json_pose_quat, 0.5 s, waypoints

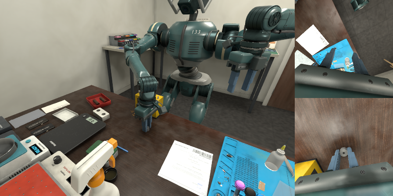R 543 36 15, 0 -1 -100, 100 0 0, 21. L 403 323 232, 0 0 -100, -76 65 0, 50. Base. Camera 950 316 436, -72 -49 -48, -57 82 0
{"right": {"position": [0.543, 0.036, 0.015], "rotation": [0.004, 0.707, 0.707, -0.003], "gripper": 0.021}, "left": {"position": [0.403, 0.323, 0.232], "rotation": [0.002, 0.416, -0.909, 0.001], "gripper": 0.050}, "base": [0.000, 0.000, 0.000]}

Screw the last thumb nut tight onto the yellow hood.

{"right": {"position": [0.535, 0.030, 0.065], "rotation": [0.002, 0.486, 0.874, -0.003], "gripper": 0.010}, "left": {"rotation": [0.002, 0.417, -0.909, -0.001]}}
